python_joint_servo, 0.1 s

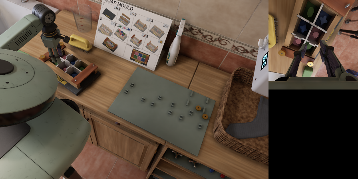R joints -111 110 66 110 63 104 58, 482 318 130, 0 0 -100, -90 -43 0, 42. Torso joints 602. Base. Camera 71 -371 911, 50 27 -82, 56 -82 7
arm.servo_j([-1.941, 1.912, 1.161, 1.919, 1.098, 1.811, 1.021])
arm.gripper.move(0.042)
torso.move(0.602)
base.move(0.000, 0.000, 0.000)

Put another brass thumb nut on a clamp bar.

arm.servo_j([-1.869, 1.935, 1.131, 2.008, 1.034, 1.781, 0.891])
